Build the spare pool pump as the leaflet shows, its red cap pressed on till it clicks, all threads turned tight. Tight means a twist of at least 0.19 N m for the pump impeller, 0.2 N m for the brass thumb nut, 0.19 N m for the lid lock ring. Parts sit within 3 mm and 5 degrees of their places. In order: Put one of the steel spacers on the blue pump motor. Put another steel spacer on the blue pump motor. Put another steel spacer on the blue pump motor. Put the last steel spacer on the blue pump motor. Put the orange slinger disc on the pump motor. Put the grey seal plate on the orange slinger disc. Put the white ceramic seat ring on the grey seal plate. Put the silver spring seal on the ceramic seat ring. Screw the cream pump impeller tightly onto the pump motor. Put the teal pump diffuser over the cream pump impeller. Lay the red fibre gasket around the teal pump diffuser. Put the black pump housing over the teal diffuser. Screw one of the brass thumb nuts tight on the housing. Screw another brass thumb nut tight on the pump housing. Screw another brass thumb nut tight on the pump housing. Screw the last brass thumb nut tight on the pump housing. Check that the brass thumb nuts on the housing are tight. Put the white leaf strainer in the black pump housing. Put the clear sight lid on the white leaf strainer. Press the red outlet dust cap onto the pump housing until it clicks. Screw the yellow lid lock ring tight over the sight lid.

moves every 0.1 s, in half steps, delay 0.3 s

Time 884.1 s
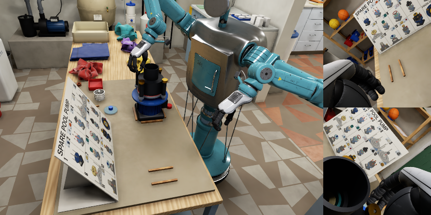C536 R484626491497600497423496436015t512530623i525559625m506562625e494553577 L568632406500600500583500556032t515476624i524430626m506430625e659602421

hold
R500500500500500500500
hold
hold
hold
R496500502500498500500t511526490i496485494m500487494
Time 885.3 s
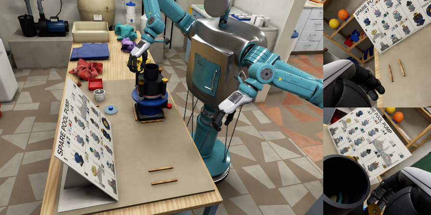C536 R483626491497600498427496431019t514528624i525560625m506563625e493554578 L568632406500600500583500556032t515476624i524430626m506430625e659602421

Rt501495500i500508499m500505500
R500502500500498500500t501497500i498508499
Rt501500500i499504500m501502500
hold
hold
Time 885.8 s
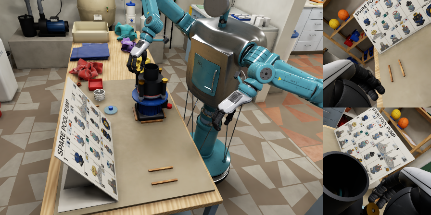C536 R483626492497600497432496426031t514523624i525569625m506569625e491555580 L568632406500600500583500556032t515476624i524430626m506430625e659602421

R496478513 L488482519500508500500t500502500i500498500m500498500
R489460533500502500500e495506544 L475460539500514500500
R472470572500506500500e489518580 L461438560500522500500
R459494606501510499500e483542610 L451424574500528500500
R455504622501512499500e488556625 L444420584500532500500
R454506626501512499500e497572625 L441424587500534500500
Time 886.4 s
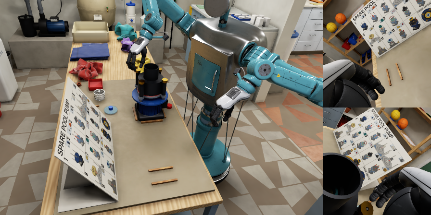C536 R481621497497600497432496427031t515524624i524570625m507570625e490556590 L564626412500600500587500550035t515478624i524428626m506429625e654597419

R454506626503510497500 L439436593500534500500
R454510626503510497500e522586615 L433452599500534500500
R457516626503512500500 L429472603501534501500
R461526628503512500500 L429488606501532501500e413438512
R468534623504512498500 L429496609501532501500e406442519
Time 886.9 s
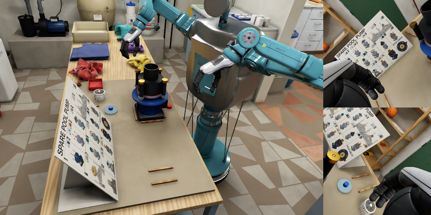C536 R469622530499600498425498434031t515524624i524570625m507570625e491576624 L549607435500600499598500521035t515478624i524428626m506428625e636575416

R475538616503512497500 L428498608501532501500e402450524
R481534591501508499500 L427502609501532501500e398460528
R488526563503506500500 L428502608501532501500e394470535
R494514533 L426502606501534501500e394478541
L428508605501534501500e396488545
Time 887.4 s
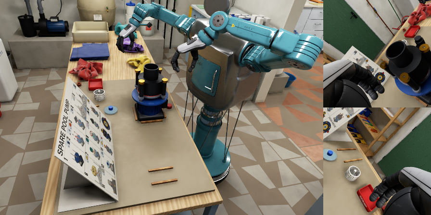C536 R461629560500600499418499442031t515524624i524570625m507570625e502596643 L531604461500600499600500494035t515478624i524428626m506428625e616563420

L434532595501536501500e403506541
L445554580501536501500
L466562545501530501500
L486556515501520501500
L497534500
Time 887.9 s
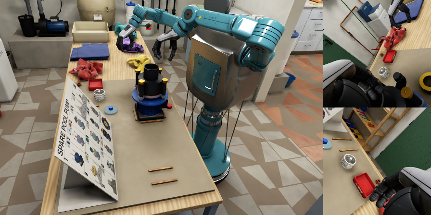C536 R459632568500600500417500444031t515524624i524570625m507570625e507603647 L511609492501600499591499460035t515478624i524428626m506428625e583560433

R500500500
hold
hold
hold
hold
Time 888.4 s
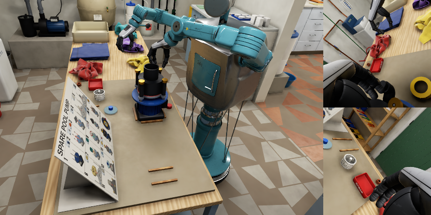C536 R459632568500600500417500444031t515524624i524570625m507570625e507603647 L508618496500600500586500449035t515478624i524428626m506428625e579565432

hold
L499500499
hold
hold
hold
L505516507499502501500
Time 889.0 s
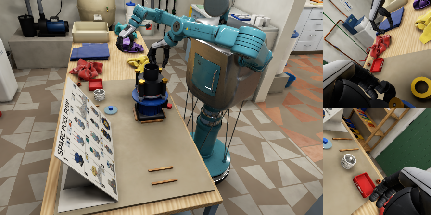C536 R459632568500600500417500444031t515524624i524570625m507570625e507603647 L508618496500600500586500449035t515478624i524428626m506428625e579565432

L508532515
L508538512
L503532508t500498500i500502500m500502500
L502520524t500495500i499503500e488494513
L500508535t500498500i500502500e482488522
L480500498e492504503
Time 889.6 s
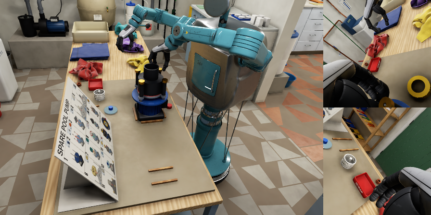C536 R459632568500600500417500444031t515524624i524570625m507570625e507603647 L509624498500600499586500448035t515478624i524428626m506428625e578566432

L465498449e505524480
L489500433501500501500e526522466
L521500454t492494499e538508467
L549500515t498498500e524486492
L552498562500496500500e499468521
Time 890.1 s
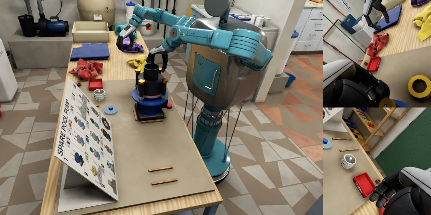C536 R459632568500600500417500444031t515524624i524570625m507570625e508603647 L506626494500600500586500448033t517478625i524430626m506430625e578568431

L535502557501482499500t501500500e491460533
L511502521500462500500i500505499
L486500492500438503500m500507499
L475502485500424503500i499500500m500508498
L478502485502430504500m499509498
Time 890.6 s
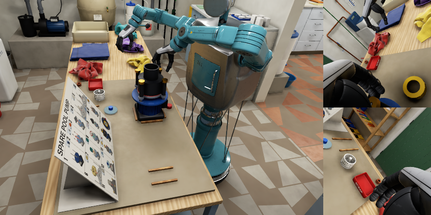C536 R459632569500600500417500444031t515524624i524570625m507570625e507603647 L514626501499600500592501461034t515476624i524430626m507425626e580560434

L485500489502448504500m500507498e483478539
L491500495500472503500m500504499
L496500499i501500500m500500499
Lm500497501
Lm500496501
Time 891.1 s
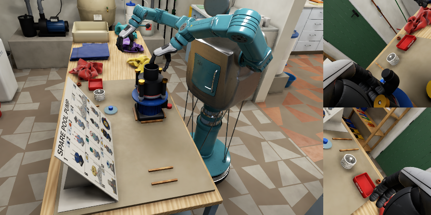C536 R459632568500600500417500444031t515524624i524570625m507570625e507602647 L509626498496600500599504511029t515476624i523430626m507434624e575554444

hold
hold
hold
L501500501
hold
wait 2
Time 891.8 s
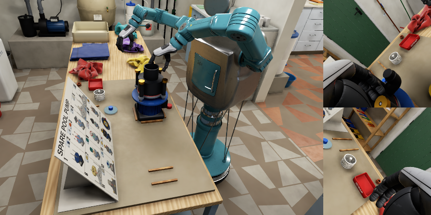C536 R459632568500600500417500444031t515524624i524570625m507570625e507603647 L509626498496600500599504512031t515476624i524430626m507430625e575554445

Lt500495500i500506500m500504500
hold
Li500506500m500505500
Lt500501500i500506500m500505500
Li500506500m500505500
Lt500494499i499504499m500502499
Lt502479494i498508497m499507497
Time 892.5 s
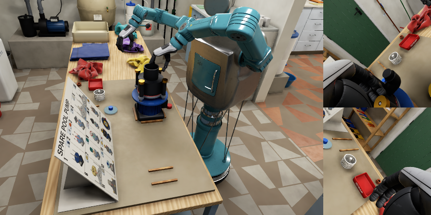C536 R459632568500600500417500444031t515524624i524570625m507570625e507603647 L509626498496600500599504512022t515472624i524436626m507435625e575554445

Lt503467488i497513494m499512494
L500500500t503471489
Lt503471489i497516494m500514494
Lt504471488
Lt504468486i497517494m499515493
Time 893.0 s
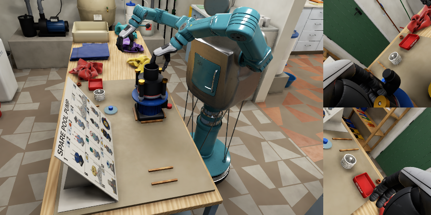C536 R459632568500600500417500444031t515524624i524570625m507570625e507603647 L509626498496600500599504512017t515470624i524438626m506437625e575554445

Lt504467485
L497500500500508500500
L499500499500522500500i496517493m500515493
L499500499500532500500
L497500500500536500500
L497498500500538500500
L497500500500538500500e512516475
